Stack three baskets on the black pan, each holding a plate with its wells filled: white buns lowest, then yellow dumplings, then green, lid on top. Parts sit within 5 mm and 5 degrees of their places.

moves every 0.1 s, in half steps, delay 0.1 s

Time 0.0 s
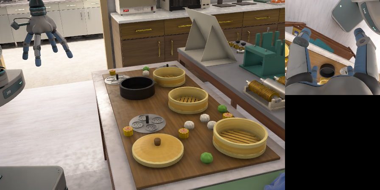C525 R398573519500600500505500600160t500407658i593500658m500593658r407500658e331499494

hold
B500500503
B502500509
B503500520
B505500530
B506500539
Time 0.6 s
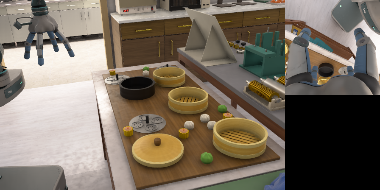C525 R400573523500600500501500600160t500407658i593500658m500593658r407500658e333499495

R501500502 B508500546
B509500554
B510501561
B511501567
B512501571
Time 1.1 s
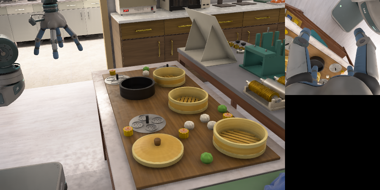C525 R404573543500600500481500598160t500407658i593500658m500593658r407500658e343499502

B513501574
R498500501 B513501577
B513501579
B513501580
B513501580
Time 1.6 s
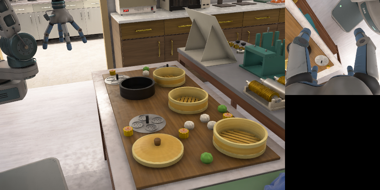C525 R403573569500600500456500590160t500407658i593500658m500593658r407500658e357499515

B513501578
B513501574
B512501569
B511501564
B510501558
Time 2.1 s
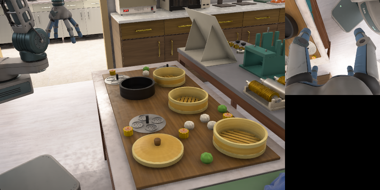C525 R394573600500600500430500572160t500407658i593500658m500593658r407500658e366499532

B508501551
B507501543
B506501535
B505500526
R502500499 B503500517
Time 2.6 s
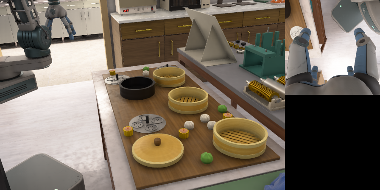C525 R384573615500600500419500559160t500407658i593500658m500593658r407500658e369499544

hold
B502500497
B507500485
B513500472
R503500501 B518500460
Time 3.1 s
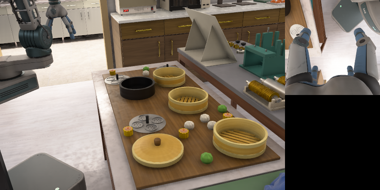C525 R386573617500600500419500559160t500407658i593500658m500593658r407500658e370499547

B523499450
R502500499 B528499441
B532498434
B535498428
R502500499 B536498424
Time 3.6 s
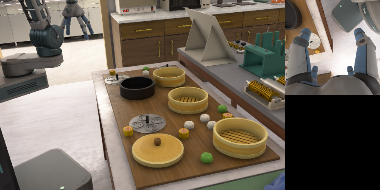C525 R410573613500600500433500575160t500407658i593500658m500593658r407500658e379499548

B537497422
B537497421
B537497425
B535497430
B532498436
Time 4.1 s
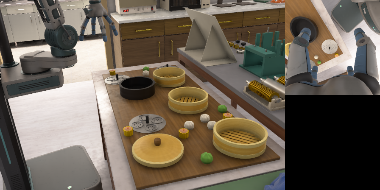C525 R441573600500600500458500591160t500407658i593500658m500593658r407500658e392499547

B527498444
B523498453
B519499463
B513499476
B507499487
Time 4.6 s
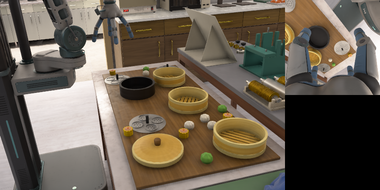C525 R458573587500600500475500597160t500407658i593500658m500593658r407500658e401499544

R497498502
hold
hold
hold
hold
R517514506t500511500i490500500m500490500r510500500 B500500500
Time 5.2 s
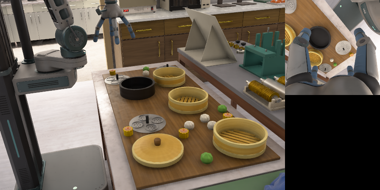C525 R460573586500600500477500597160t500407658i593500658m500593658r407500658e403499543

R538528513t500512500i488500500m500488500r512500500
R559544519t500511500i489500500m500489500r511500500
R571554523t500510499i490500499m500490499r510500499
R578560526t500511500i489500500m500489500r511500500
R581562527t500511500i489500500m500489500r511500500
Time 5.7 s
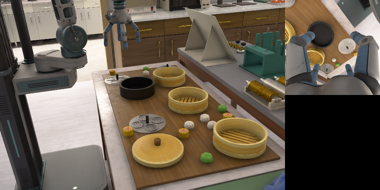C525 R469580589499600500477500597143t500419658i582500658m500582658r419500658e413497552

R582562526t500502500i494500500m500494500r506500500
R581560524t500507501i489500501m500489501r511500501
R582560526t500504500i497500500m500497500r503500500
R581560527i496500500m500496500r504500500
R581562527t500505499i491500499m500491499r508500499
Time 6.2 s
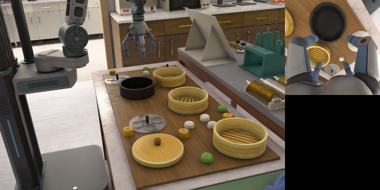C525 R492597597499600500477500597115t500433658i567500658m500567658r433500658e436500567

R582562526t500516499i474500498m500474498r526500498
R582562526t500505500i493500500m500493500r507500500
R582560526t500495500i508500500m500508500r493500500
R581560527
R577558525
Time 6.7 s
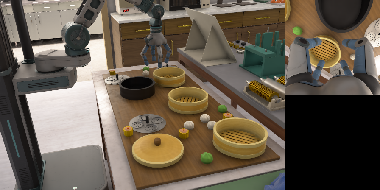C525 R514614603499600500477500597096t500441658i555500658m500555658r445500658e458512578

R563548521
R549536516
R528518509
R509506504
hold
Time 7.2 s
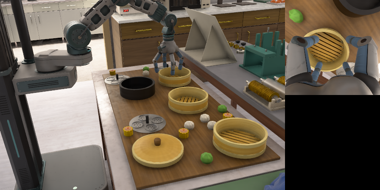C525 R528625608499600500476500597113t500434657i566500658m500566658r435500658e470525585

hold
hold
R515492498
R529486497
R536496498
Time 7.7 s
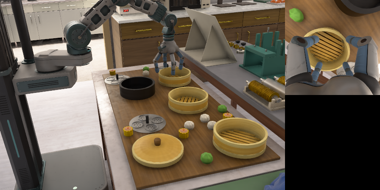C525 R529624608500600500477500597113t500434657i566500658m500566658r434500658e470525585

R534508499
R523508500
hold
hold
hold
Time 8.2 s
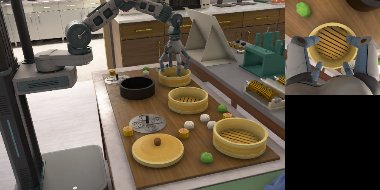C525 R536625608500600500477500597113t500434657i566500658m500566658r434500658e474530586

hold
R500514500t500503500i497500500m500497500r503500500
R500528500t500507500i490500500m500490500r510500500
R500536500t500503500i496500500m500496500r504500500
R500534500t500499500i501500500m500501500r499500500
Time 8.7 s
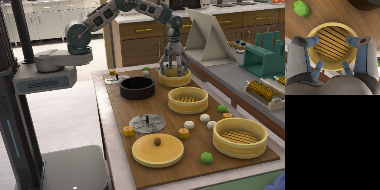C525 R536628608500600500477500597104t500438657i561500658m500561658r439500658e475531586

R500522500r495500500
hold
hold
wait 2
Rt500492500i511500500m500511500r489500500
hold
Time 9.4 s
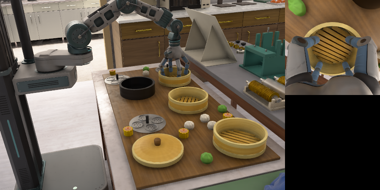C525 R536632608500600500477500597109t500436657i564500658m500564658r436500658e476533587

Rt500493500i510500500m500510500r490500500
Ri509500499m500509499r490500499
Rt500496500i513500498m500513498r487500498
Rt500494499i517500496m500516496r483500496
Rt500492498m500517496
Rt500490498
Rt500488497
Rt500486497
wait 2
R500486500t500497500i510500499m500510499r489500499
R497470499t500496500i514500497m500514497r486500497
R482444490500502500500t500494500i517500496m500517496r483500496
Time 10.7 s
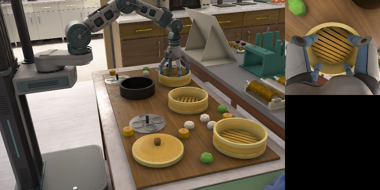C525 R536631608500600500477500597123t500430657i571500658m500571658r429500658e476533586

R465428479500506500500t500492499r483500496
R449424468500508500500t500490499
R436436461500510500500t500488498
R423460452500512500500e436442450
R412478445499514503500
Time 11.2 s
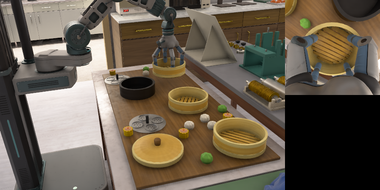C525 R526615602501600500482500598123t500429658i571500658m500571658r429500659e465517580

R406488442499514503500t500498499i511500498m500510498r490500498
R405490444501514502500t500496498i514500497m500514497r484500496
R406490442501514502500t500494498i517500496m500517496r483500496
R407490441499516503500t500492498
R413494447499514503500t500490498
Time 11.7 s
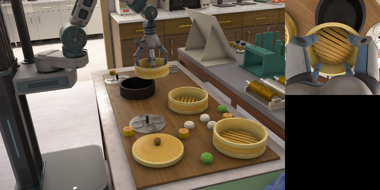C525 R502611587501600501495500600123t500430657i571500658m500571658r429500658e446505566

R423504455499512503500t500488498
R446522467499508503500
R470536480
R489528493t500497501i511500499m500510499r490500499
R497510499500500500500t500495501i514500497m500514497r485500497
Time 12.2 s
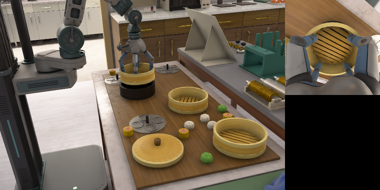C525 R485614577500600500504500600123t500430657i571500658m500571658r429500658e435500559

Rt500493500i517500496m500517496r483500496
R500500500t500492499i517500496r483500496
Rt500490498
R500502500t500488497
R500504500
